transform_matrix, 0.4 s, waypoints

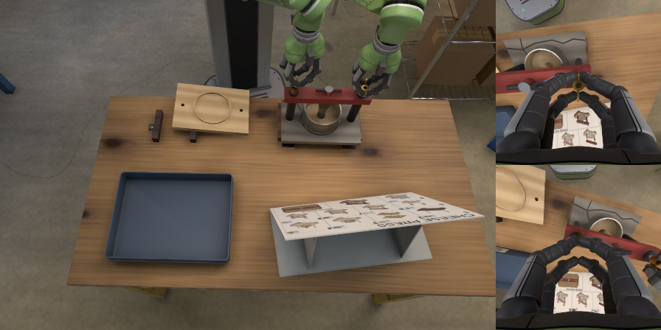R 523 26 1062, 0 1 -100, 0 100 1, 0, tips 18 -7 146, 18 7 146, -18 6 146, -18 -7 146. L 575 203 1032, 0 -1 -100, 39 92 -1, 0, tips 18 7 146, 18 -7 146, -18 -7 147, -18 7 146. Base. Camera 1070 -230 1790, -41 8 -91, 23 97 -2
right matrix: -1.000 -0.001 0.002 0.523 -0.001 1.000 0.005 0.026 -0.002 0.005 -1.000 1.062; gripper: 0.000; thumb: 0.018 -0.007 0.146; index: 0.018 0.007 0.146; middle: -0.018 0.006 0.146; ring: -0.018 -0.007 0.146
left matrix: -0.921 0.390 -0.001 0.575 0.390 0.921 -0.006 0.203 -0.001 -0.006 -1.000 1.032; gripper: 0.000; thumb: 0.018 0.007 0.146; index: 0.018 -0.007 0.146; middle: -0.018 -0.007 0.147; ring: -0.018 0.007 0.146
base: 0.000 0.000 0.000

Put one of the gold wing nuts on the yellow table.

right thumb: 0.018 -0.004 0.145; index: 0.018 0.003 0.145; middle: -0.018 0.003 0.145; ring: -0.018 -0.004 0.145
left matrix: -0.921 0.390 -0.002 0.575 0.390 0.921 -0.005 0.203 0.000 -0.005 -1.000 1.040; thumb: 0.018 -0.004 0.140; index: 0.018 0.012 0.136; middle: -0.018 0.013 0.136; ring: -0.018 -0.011 0.137
